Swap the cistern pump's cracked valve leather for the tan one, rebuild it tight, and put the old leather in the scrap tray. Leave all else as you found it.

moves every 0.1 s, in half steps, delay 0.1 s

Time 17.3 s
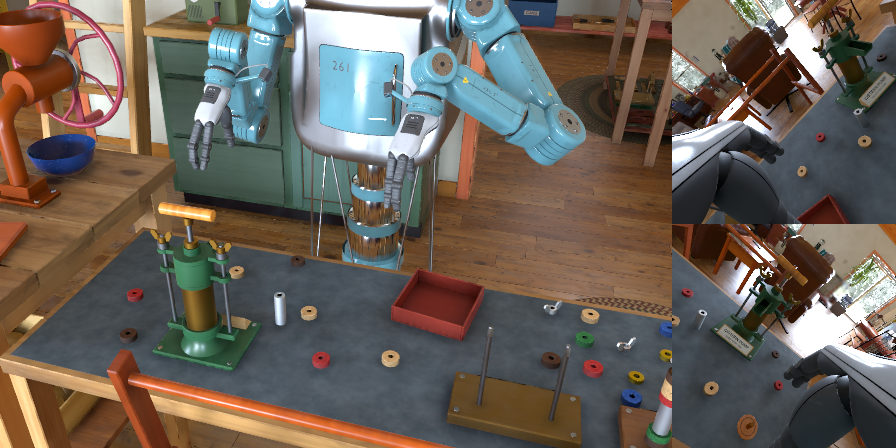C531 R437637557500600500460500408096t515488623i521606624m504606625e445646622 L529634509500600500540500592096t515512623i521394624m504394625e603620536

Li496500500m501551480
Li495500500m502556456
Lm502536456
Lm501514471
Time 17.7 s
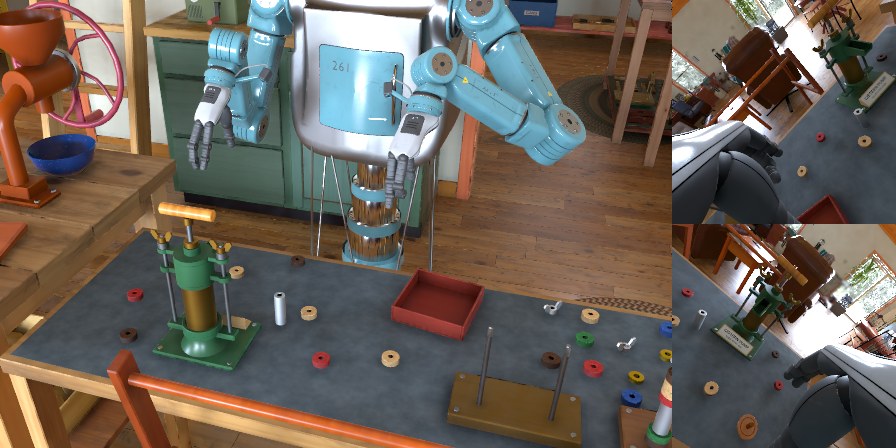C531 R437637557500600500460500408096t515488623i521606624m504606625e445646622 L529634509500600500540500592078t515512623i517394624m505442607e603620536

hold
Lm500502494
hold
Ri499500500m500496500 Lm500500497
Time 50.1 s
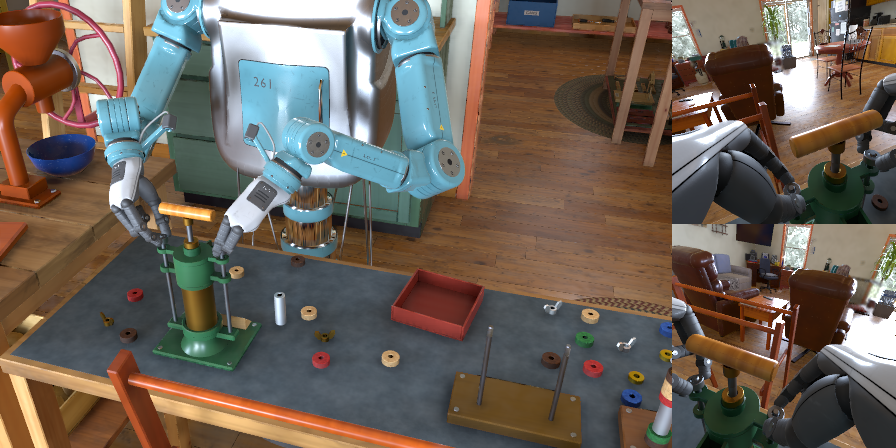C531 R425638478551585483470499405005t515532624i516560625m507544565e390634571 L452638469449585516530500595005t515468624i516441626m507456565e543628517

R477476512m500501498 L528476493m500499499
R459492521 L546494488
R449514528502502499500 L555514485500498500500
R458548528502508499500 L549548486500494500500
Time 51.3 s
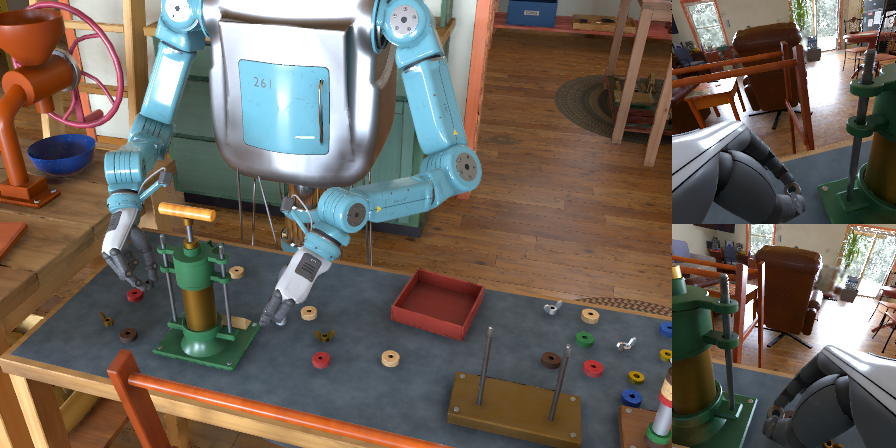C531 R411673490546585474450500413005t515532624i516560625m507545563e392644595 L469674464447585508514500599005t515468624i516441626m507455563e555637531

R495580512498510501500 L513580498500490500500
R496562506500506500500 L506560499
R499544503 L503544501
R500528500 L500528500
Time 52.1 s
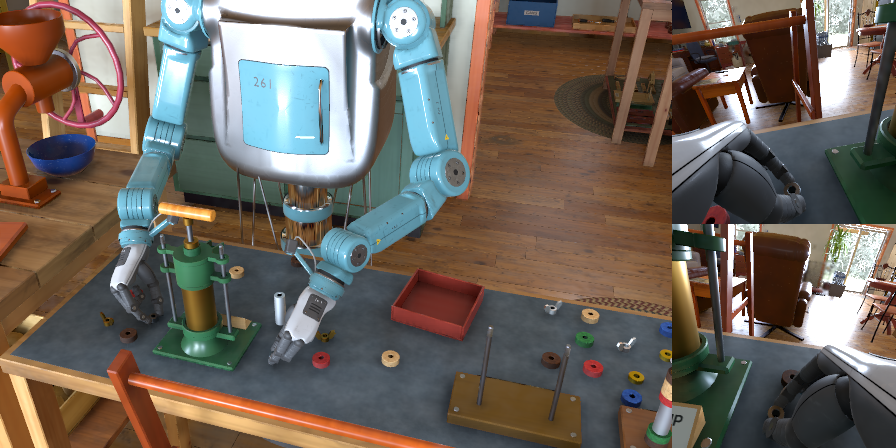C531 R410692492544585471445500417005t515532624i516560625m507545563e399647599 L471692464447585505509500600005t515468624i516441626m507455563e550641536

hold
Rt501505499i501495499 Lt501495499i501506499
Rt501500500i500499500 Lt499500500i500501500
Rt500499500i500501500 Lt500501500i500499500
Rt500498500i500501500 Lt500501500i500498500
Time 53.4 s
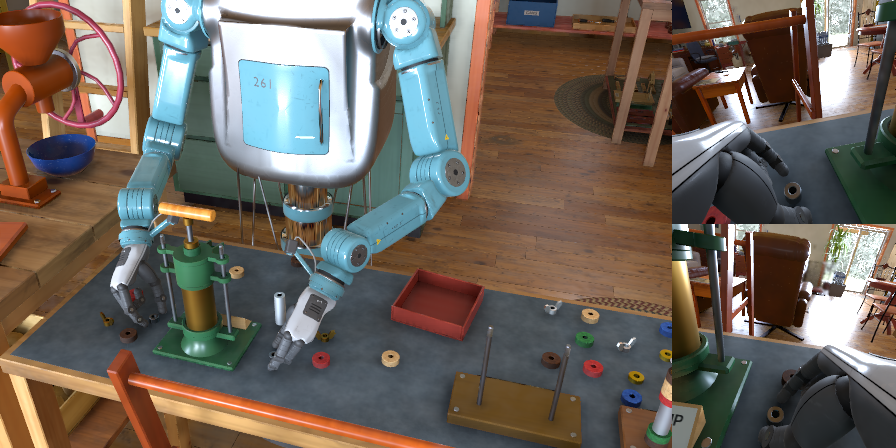C531 R410692492544585471445500417019t515523624i515570626m506544570e399647599 L471692464447585505509499600026t515482624i515425624m507457571e551641536

Rm500499503 Lt500496501i500505501
Rm500500502 Lt500494501i500505501m500500501
Rm500500502 Li500504500
Li500504500
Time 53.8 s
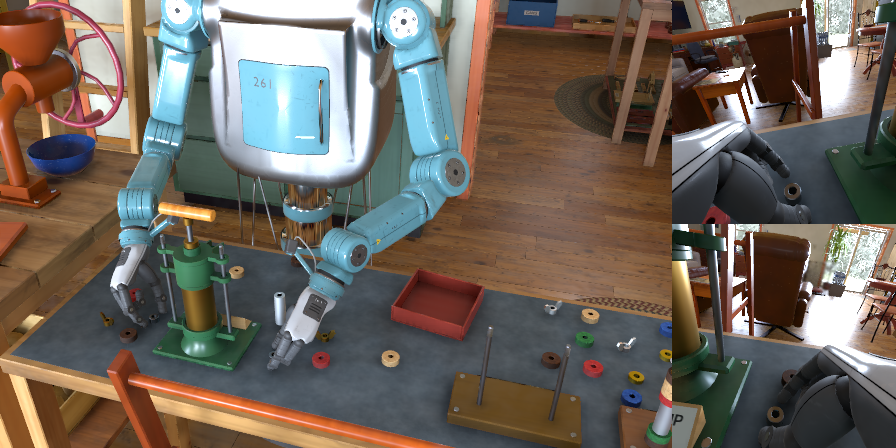C531 R410692492544585471445500417019t515523624i515570626m506543573e399647599 L471692463447585505509500600021t515479624i515428626m506456574e551641536

Lt500497499i500505499
Lt500494499i501507499m500500498
R500496500 L500496500t500496499i500503499m500500497
R500488500 L500490500m500500497
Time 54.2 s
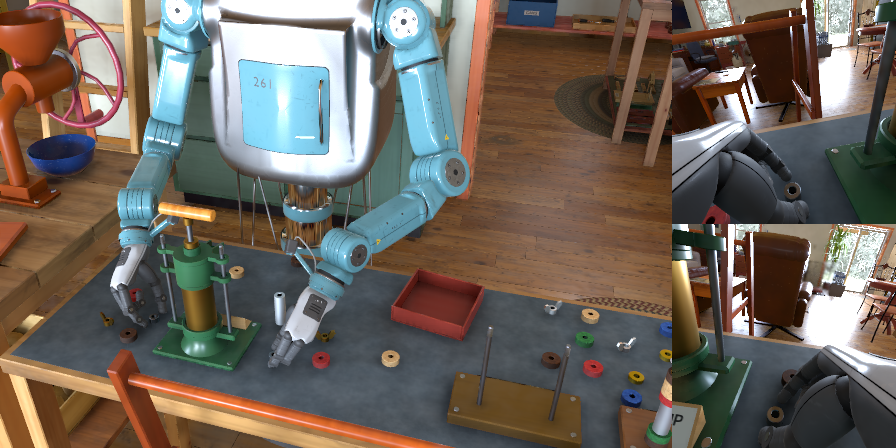C531 R410692492544585471445500417019t515523624i515570626m506543574e399647599 L471692464447585505509499600014t516474624i516434625m506456573e551641536

R500470500 L500472500t499503501i499495501m500500502
R500446500 L500450500m500500502
R501428502499500503500t500495500i500505500 L499432498t500508501i500491501
R503416505499498507500t500489500i500511500 L500420500500500504500t500512500i500488500m500500501e521486485
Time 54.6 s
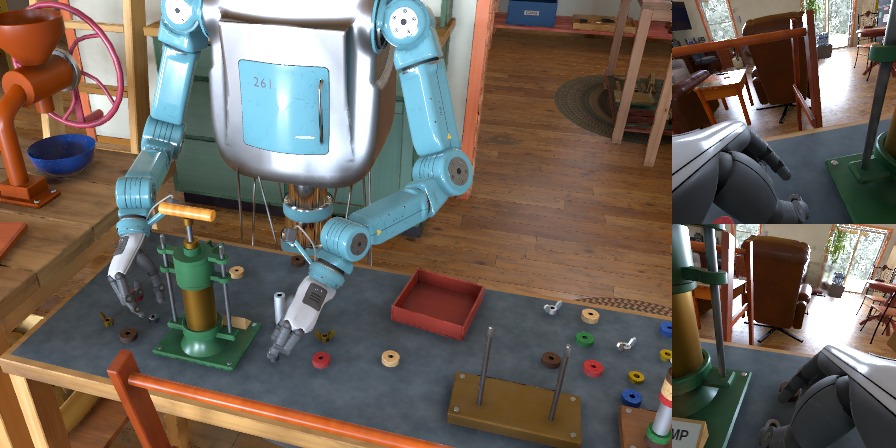C531 R410682492544585471445500417020t515523624i515571626m506543574e398646599 L471683464447585505509500600018t515477625i515429626m506456573e553640536

R506422512499494512500t500484500i500516500 L498422501501502511500t500516500i500484500m500500501
R511434521498490519500t500482500i500518500e479494504 L496436502504506521500t500518500i500483500
R516448528498488528500t500481500i500518500e482494509 L495452503505508527500t500519500i500482500
R518456531498486532500t500482499i500516499 L496462504505508531500t500519499i500483499
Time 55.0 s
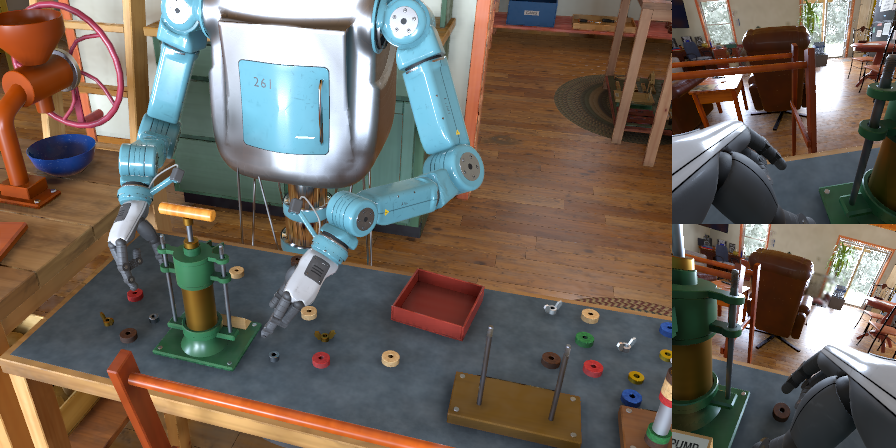C531 R412669495536589472449493414045t515506625i515589626m506543574e395646600 L471670464439579508511499599044t515493625i515412626m506456574e557638533

R521460532497484533500t500485499i500514498 L496466504505508536500t500516498i500485498
R519464533497484533500 L496468504505508536500
R519464533497484533500t500495499 L493468504506508535500
R518466531497486530500 L493468504506510535500
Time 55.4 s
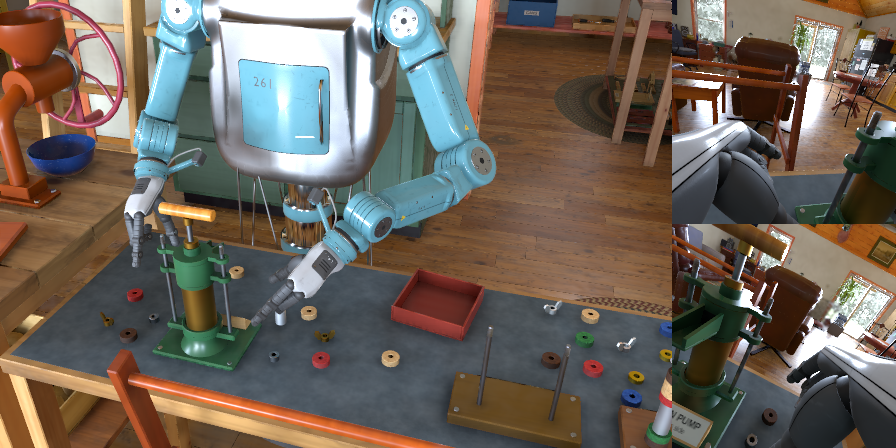C531 R415661502516595473462480410070t515489623i515604624m506543574e393645602 L469662465422561515517499598070t515511623i515396624m506456574e562635533

R515472526497488526500 L493470504506508535500
R509480518500492518500 L493472504506508533500
R505488511501494511500 L495476503505506527500
L496482502503504519500
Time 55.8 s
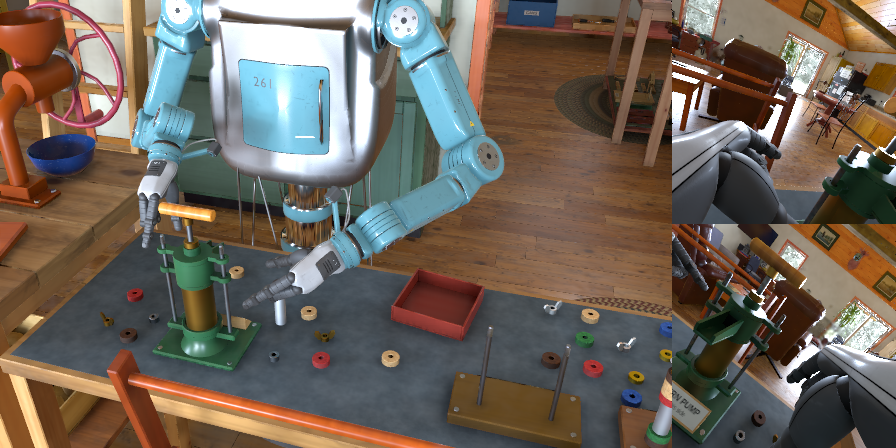C531 R417655507502596473473474407071t515487623i515604624m506543574e392644603 L467655466411541522524499597071t515512623i515396624m506456574e565633532

R503500501500500500500 L496490502502502513500
hold
R500500500
hold
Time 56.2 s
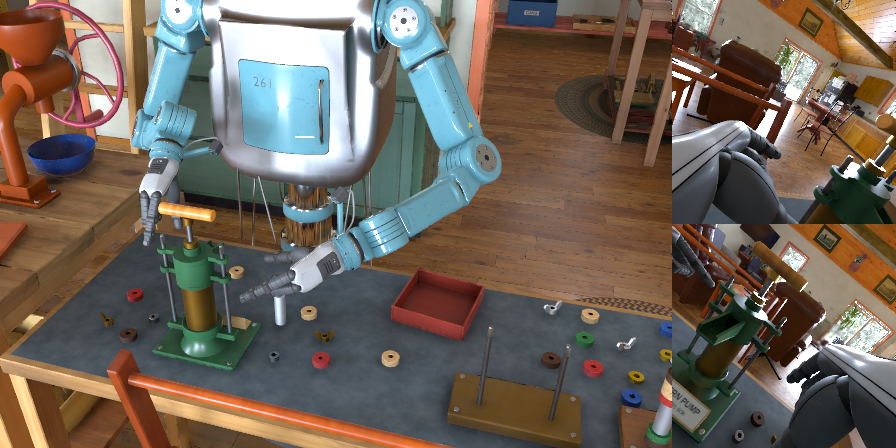C531 R417655507502596473473474407071t515487623i515604624m506543574e392644603 L466653466409534523525500597071t515512623i515396624m506456574e564634533

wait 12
Lm500500501
Li503498500m499499512
Li506498500m499486535
Li507498500m499463547
Li506500500m501442538
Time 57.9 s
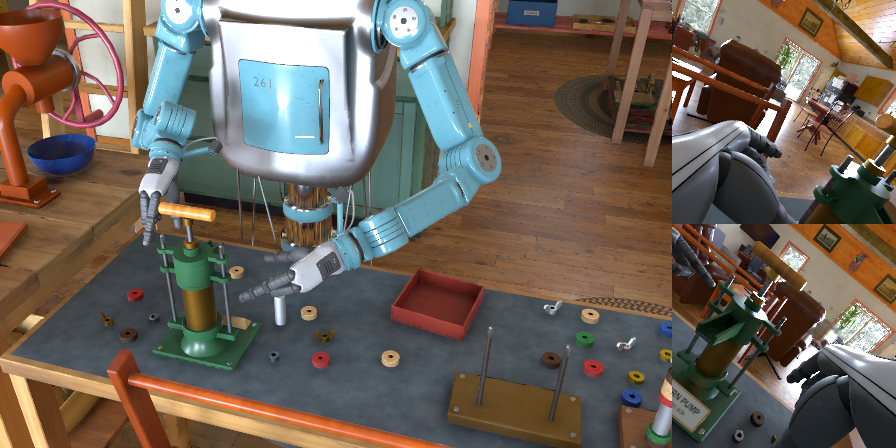C531 R417655507502596473473474407071t515487623i515604624m506543574e392644603 L466653467409534524525500597072t515512623i518395624m505456588e564634533

Lm501455518
Lm501472502
Lm501487499
hold
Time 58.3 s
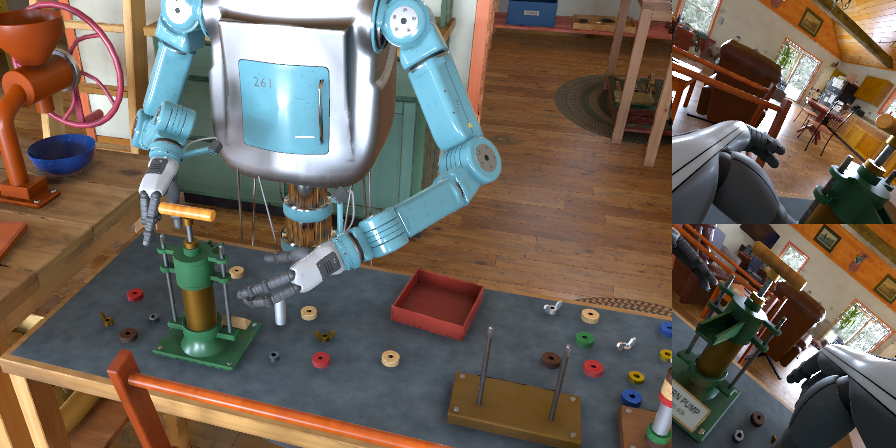C531 R417655507502596473473474407071t515487623i515604624m506543574e392644603 L466653467409534524525500597096t515512623i524395624m506401625e564634533

hold
Rt500510501i500493501 L488504504t500490501i500509501m500506500
Rt500516501i500488501 L472510507m500512500
Rt500516499i500488501 L454516512i500508501m500506500
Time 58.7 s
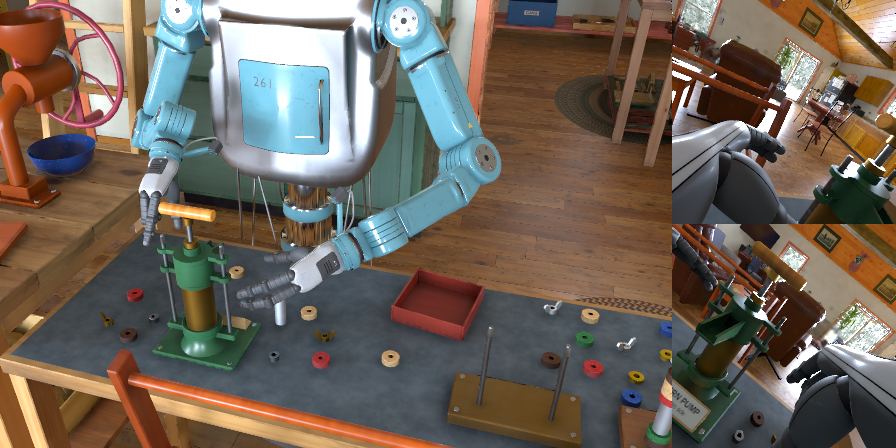C531 R417655507502596473473474407064t515492624i515599626m506543574e392644603 L465653467409534524525500597094t515508624i524400625m507397625e563634532

Rt500512494i500493499 L442520514t500496500i500504500m500506500
Rt500511487i500493491 L435524517t500495501i500504501m500502501
Rt501511484i500490485 L434524515t500499500i500501500m500503500
Rt501510488i501490483 L438522515
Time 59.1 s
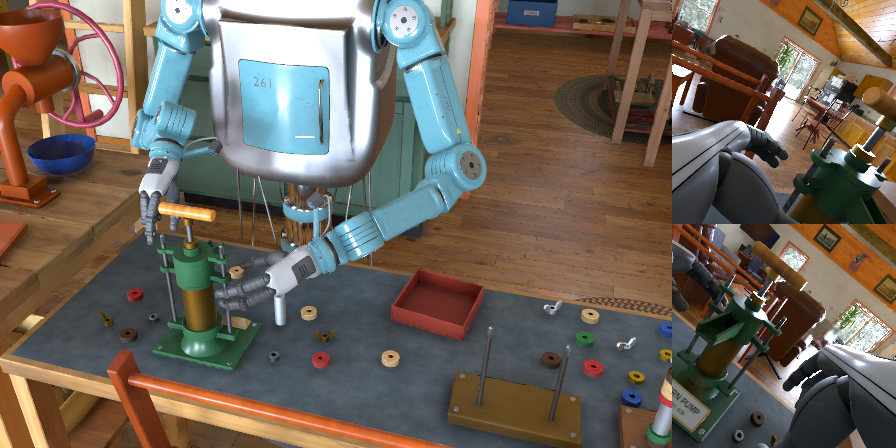C531 R417655507502596473473474407042t515508619i515588625m506543574e392644603 L454657470409534524525500597081t515501624i524406625m507404625e556637532

Rt501512493i501491489 L448520513t500501500
Rt501510497i502490495 L456518511
Rt500505499i501490499 L466512508
Rt500501500i501495500 L474508506
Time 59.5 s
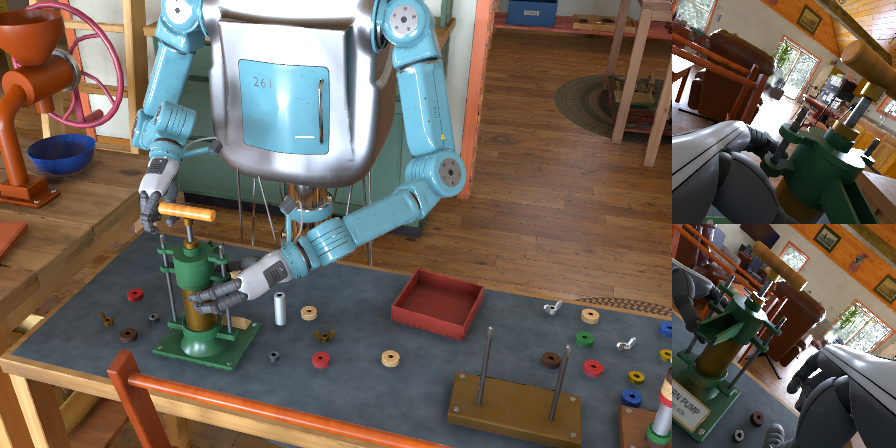C531 R417655507502596473473474407020t517523606i517573608m506543574e392644603 L442662473409534524525500597080t515501624i524405625m506406625e545640533

Ri501495500 L482508505
hold
Rt500502500i500498500
Rt501504500
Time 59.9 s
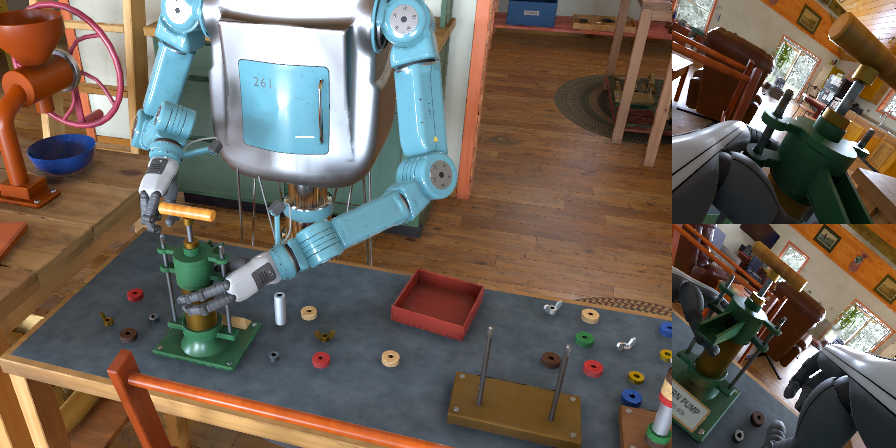C531 R417655507502596473473474407017t517523607i518567608m506543574e392644603 L439663474409534524525500597080t515501624i524405625m506406625e543640533

Rt500502499i500498499m500500499 L500500500
Rt501501500i499500500m499500500
Rt500500499i500498499m500500499 Lt500495500i500505500m500505500
Rt501504499i501496499m500500498
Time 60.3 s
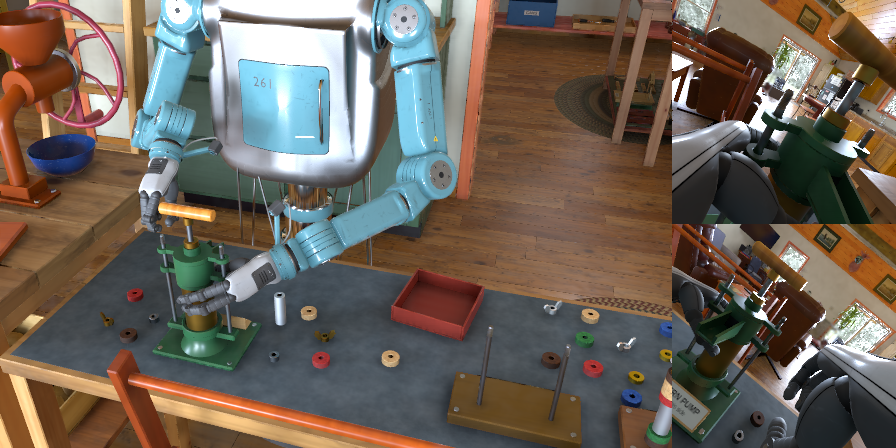C531 R417655507502596473473474407014t517526606i517566607m506543574e392644603 L439663474409534523525500597080t515501624i524405625m506406625e543640533

Rt500501500i500501500m500500501 Li500505500m500505500
Rm500500501 Lt500496500i500505500m500505500
Lt500496500i500505500m500505500
Lt500496500i500505500m500505500
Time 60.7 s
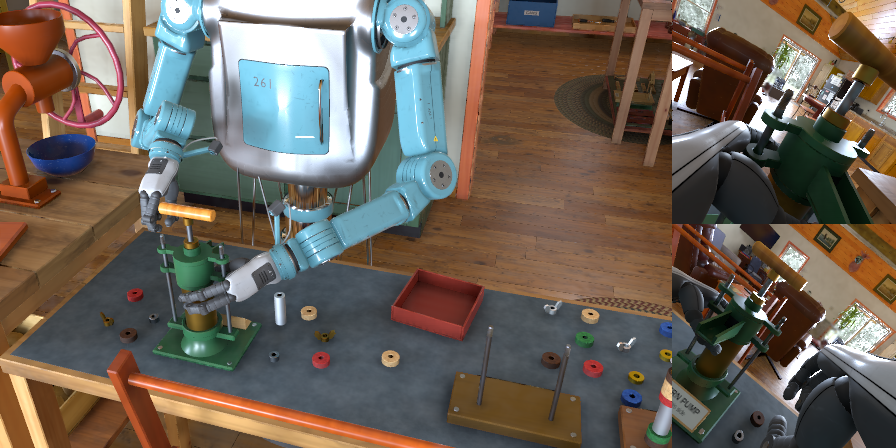C531 R417655507502596473473474407013t517527606i518567607m506543574e392644603 L439663474409534524525500597066t515495624i524413625m506413625e543640533

Lt500496500i500505500m500505500
Lt500496500i500505500m500505500
Lt500496500i500505500m500505500
Lt500496500i500505500m500505500
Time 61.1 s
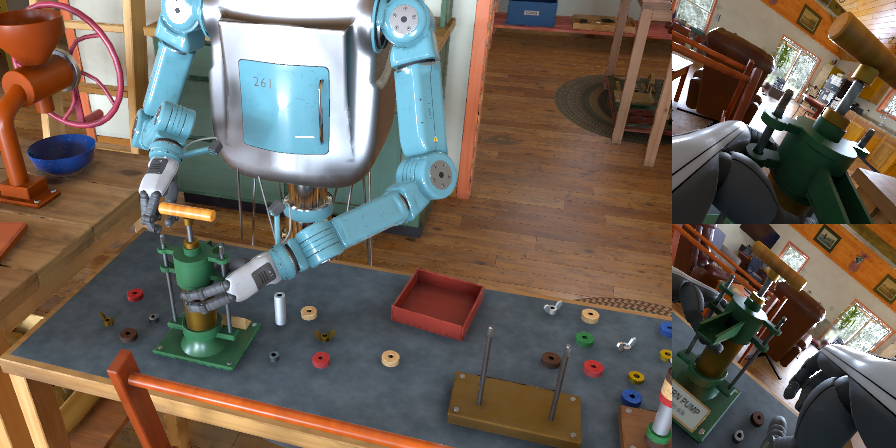C531 R417655507502596473473474407013t517527606i517567607m506543574e392644603 L439663474409534523525500597057t515491624i524418625m506418625e543640533

Lt500496500i500505500m500499500
Lt500496500i501500500
Lt500496500i500499500m500498500
Lt500496500
Lt500494500i499505500m500504500
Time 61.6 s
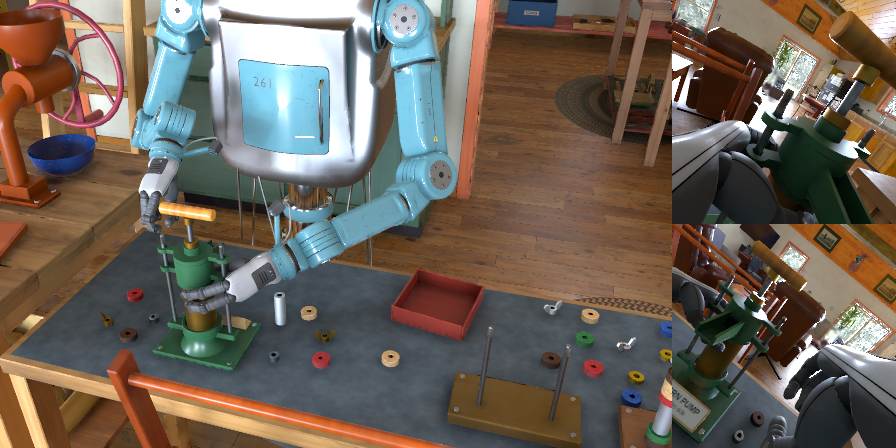C531 R417655507502596473473474407013t517527606i517567607m506543574e392644603 L439663474409534524525500597051t515486625i524420625m506418625e543640533

Lt501478496i499513498m500512498
Lt503464490i498521496m499519495
Lt503460487i498522495m499519494
Lt504459486i498523495m499521494
Li498523495
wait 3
L502496499
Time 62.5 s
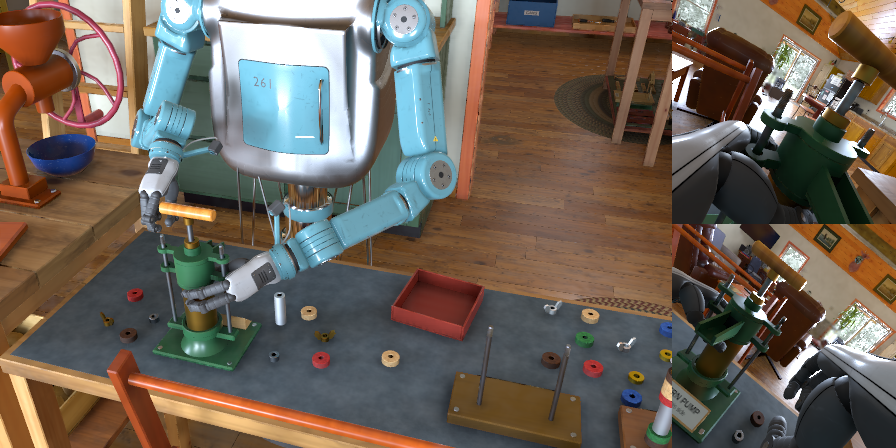C531 R417655507502596473473474407013t517527606i517567607m506543574e392644603 L439663474409534523525500597046t515483625i524422625m506421625e543640533

L502492499
L500488500
L500484500
L500480500
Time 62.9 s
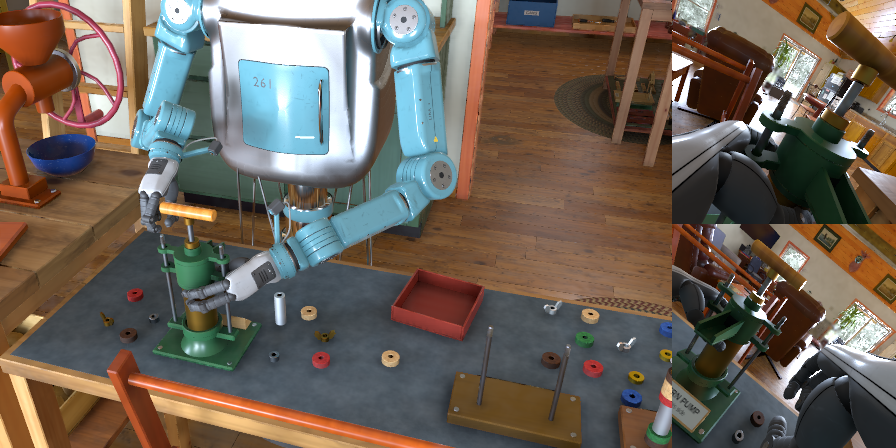C531 R417655507502596473473474407013t517527606i517567607m506543574e392644603 L439662474409535524525499597046t514483624i523422625m506421625e544640533

L499478498
hold
hold
hold
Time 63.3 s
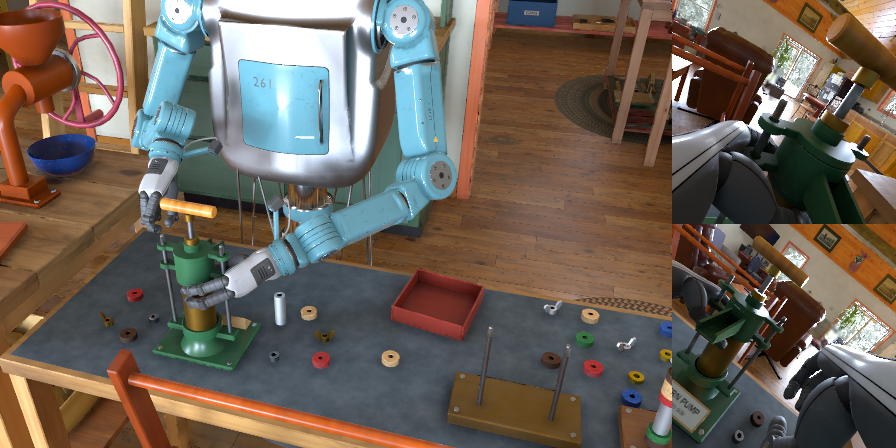C531 R417655507502596473473474407013t517527606i517567607m506543574e392644603 L439661474409534524525499597046t511483624i523423625m505420625e543641533

hold
L503488501
L503484501t510460486
R501500502 L501478502
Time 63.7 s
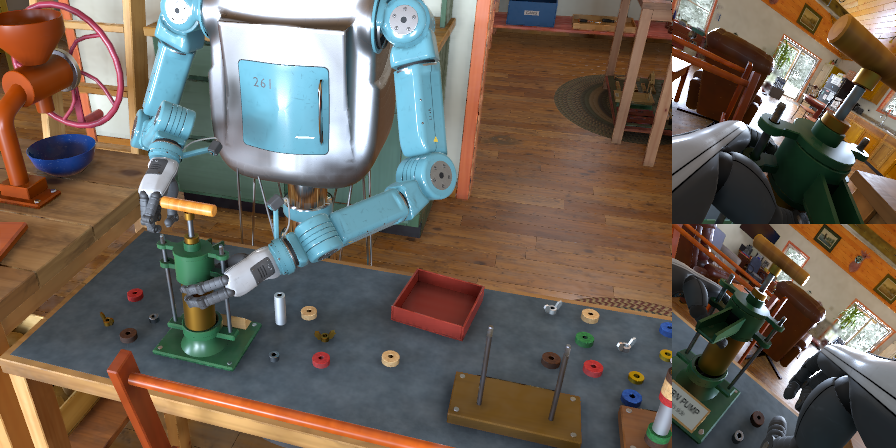C531 R417655507502596473473474407013t517527606i517567607m506543574e392644603 L439660474409534524525499597046t510483624i523423625m505420625e543641533

L501474502
L503466501
L504464500
L503466501
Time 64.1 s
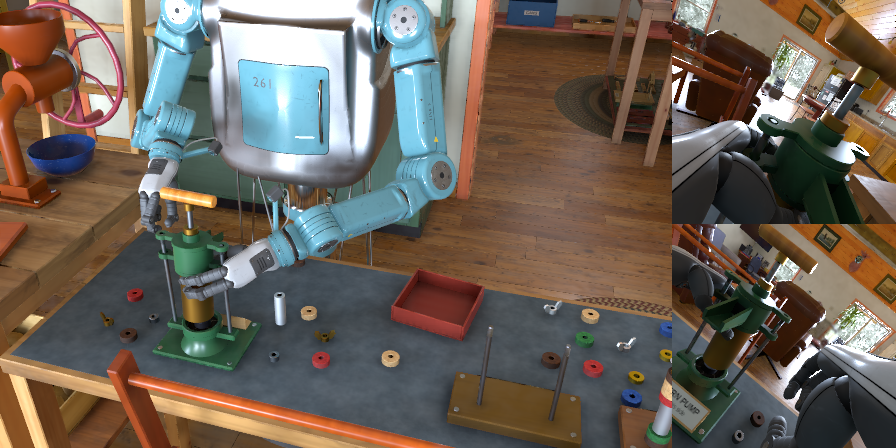C531 R417655507502596473473474407013t517527606i517567607m506543574e392644603 L439654474409534524525500597046t511483624i523423625m505420625e544641534

L503470501t511459486
L503472501
L503478501
hold
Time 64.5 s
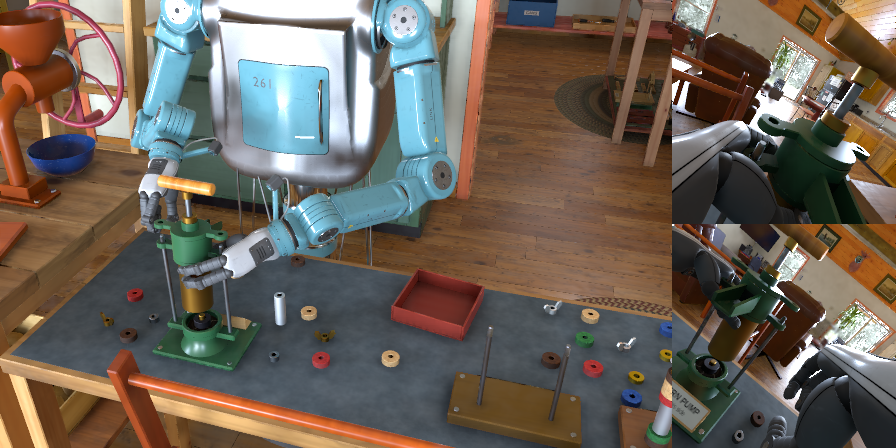C531 R417655507502596473473474407013t517527606i517567607m506543574e392644603 L439650474409534524525500597046t512483624i523423625m506421625e543641534

L503492501
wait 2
Lt511459485
L501490502501500502500
L501486502502500504500
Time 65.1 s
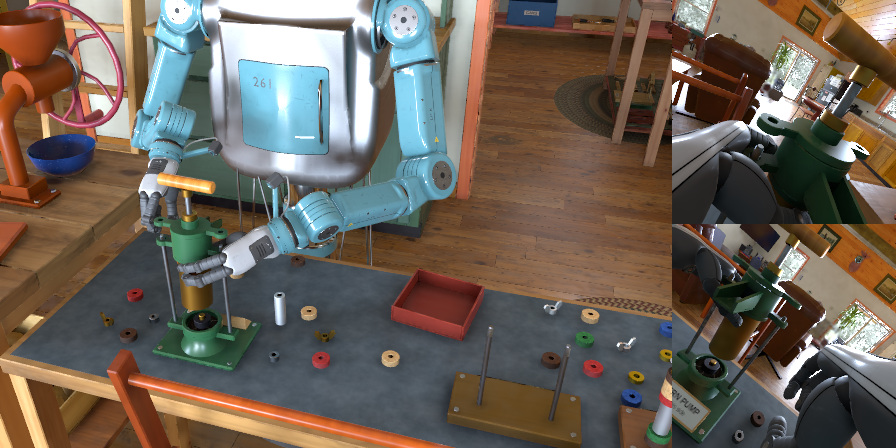C531 R417655507502596473473474407013t517527606i517567607m506543574e392644603 L439649474409534524525500597046t513483624i523423625m505421625e543641534

L501482502504500503500e505496493
L503476501504500503500
L503468501504500503500
L500456500504500504500
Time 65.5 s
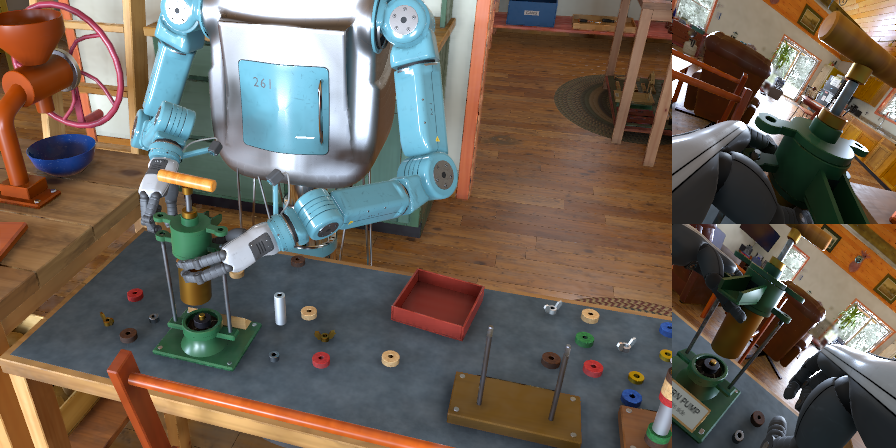C531 R417655507502596473473474407013t517527606i517567607m506543574e392644603 L439646474408532525525498597046t514483624i523423625m505421625e544640533

L500446500
L500434500
L501428502
L501420502
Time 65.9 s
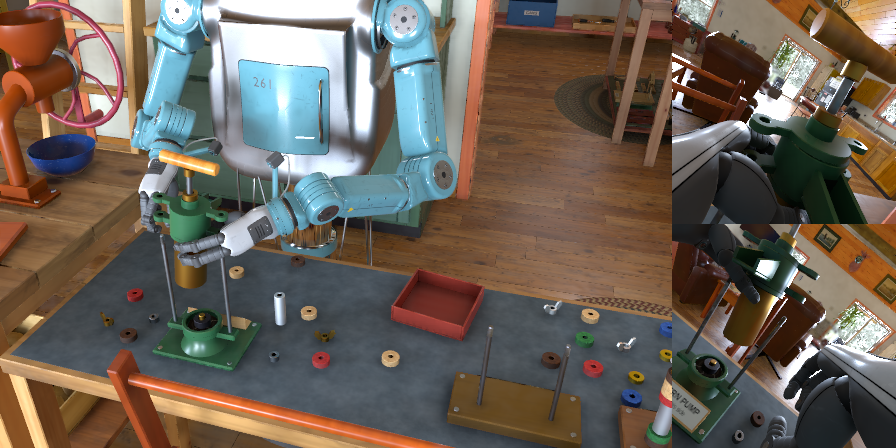C531 R417655507502596473473474407013t517527606i517567607m506543574e392644603 L439637474408530525525496597046t514483624i523423625m505421625e543640532

L503416501
L510420497
L520430495
L532444488
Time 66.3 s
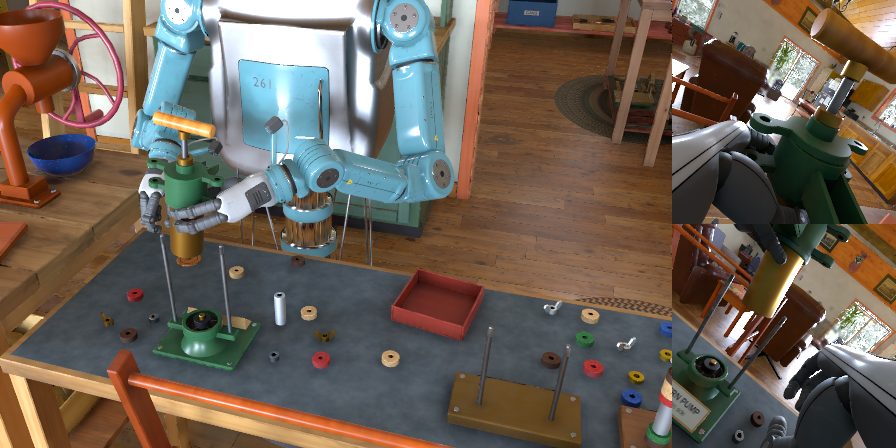C531 R417655507502596473473474407013t517527606i517567607m506543574e392644603 L439622474408530525525496597046t515483624i523423625m505421625e541637528

L541456484
L550472479
L560482476
L567490473
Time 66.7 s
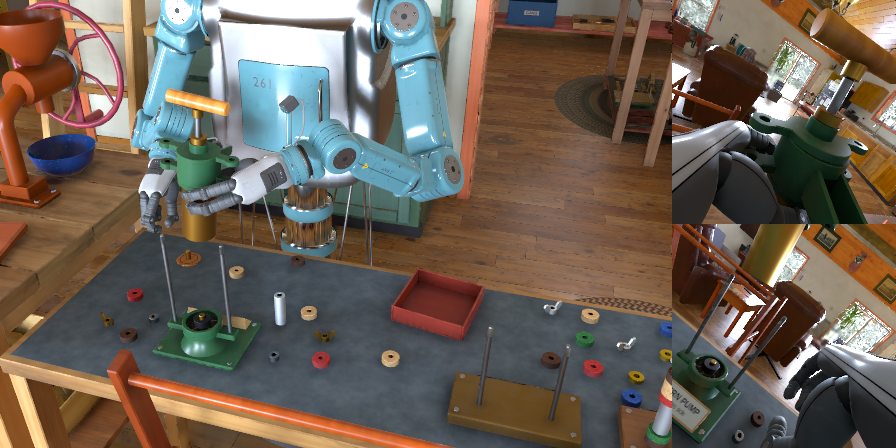C531 R417655507502596473473474407013t517527606i517567607m506543574e392644603 L447613470408530525525496597046t515483624i523423625m505421625e546634524

L571494471
L572494470
L571494471
L565494474
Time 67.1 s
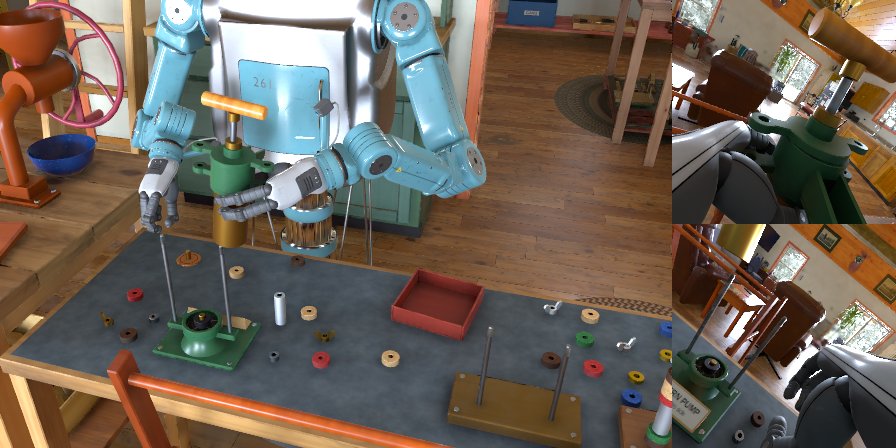C531 R417655507502596473473474407013t517527606i517567607m506543574e392644603 L461613464408530525525496597046t515483624i523423625m505421625e557631523

L560496476
L550494479
L541494484
L530494489
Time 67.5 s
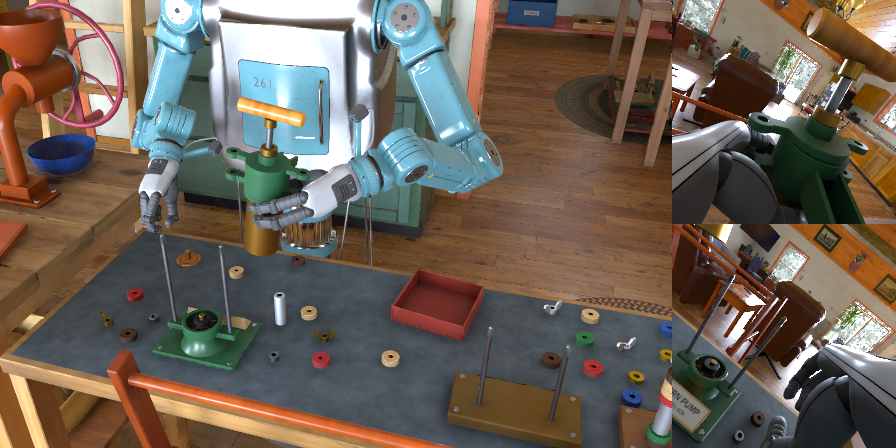C531 R417655507502596473473474407013t517527606i517567607m506543574e392644603 L473613458408530525525496597046t515483624i523423625m505421625e563628524

L521496494
hold
hold
hold
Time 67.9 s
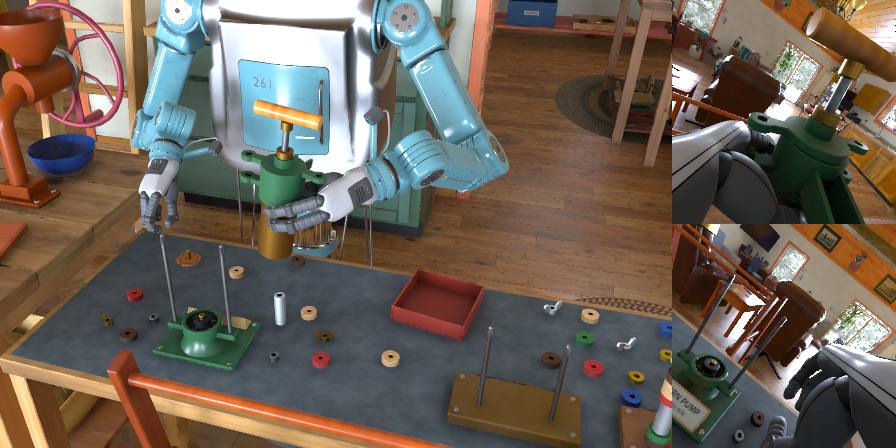C531 R417655507502596473473474407013t517527606i517567607m506543574e392644603 L478613456408530525525496597046t515483624i523423625m505421625e565627524

hold
hold
L501492502
hold
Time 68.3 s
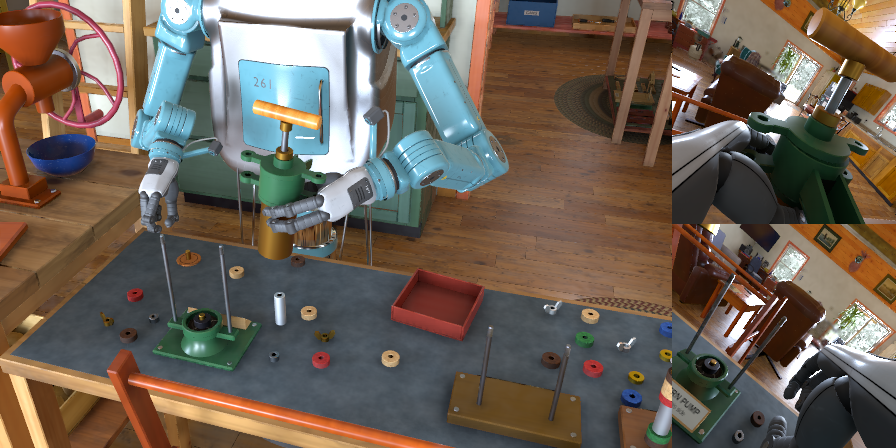C531 R417655507502596473473474407013t517527606i517567607m506543574e392644603 L478613456408530525525496597046t515483624i523423625m505421625e565627524

L501492502
hold
hold
R512504496503500501500
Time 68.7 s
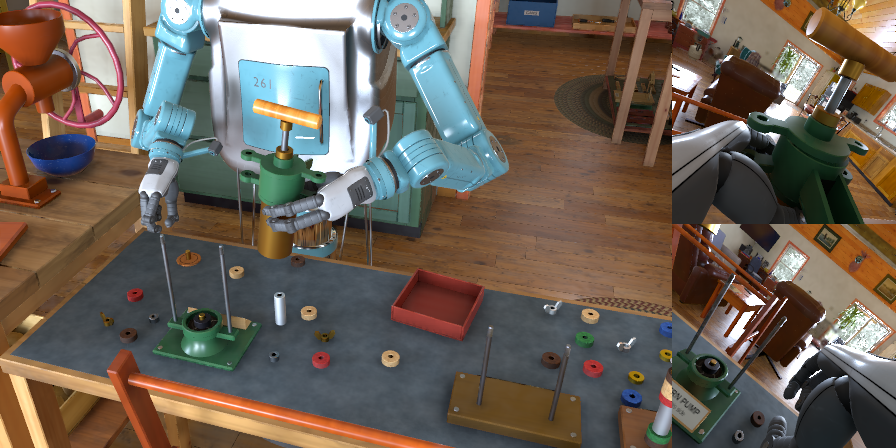C531 R417655507502596473473474407013t517527606i517567607m506543574e392644603 L478613457408530525525496597046t515483624i523423625m505421625e565627524

R526510489507500501500
R546520479514502502500
R564526472521504501500
R577530466525504501500e554498417
